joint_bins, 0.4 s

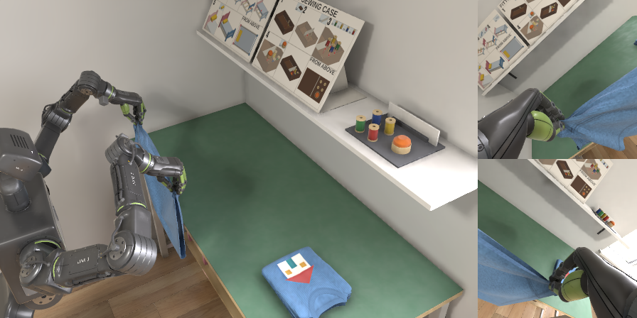R joints 125 40 -82 113 83 -95 73, 444 -124 338, 13 0 -99, 99 -2 13, 0, tips 16 36 125, 22 48 125, 7 48 125, -12 47 122, -27 49 109. L joints 103 62 -56 110 79 -99 42, 453 292 338, 13 0 -99, -99 3 -13, 0, tips 15 -39 124, 21 -53 126, 4 -51 126, -12 -47 121, -27 -49 109. Torso joints 301. Base. Camera 171 -1229 1239, 32 74 -59, 90 -44 -6

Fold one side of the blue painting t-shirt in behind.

113 133 116 140 121 142 132 0 128 128 128 128 128 128 128 128 128 128 128 128 128 128 128 108 140 122 148 124 138 141 1 128 128 128 128 128 128 128 128 128 128 128 128 128 128 128 127 128 128 128
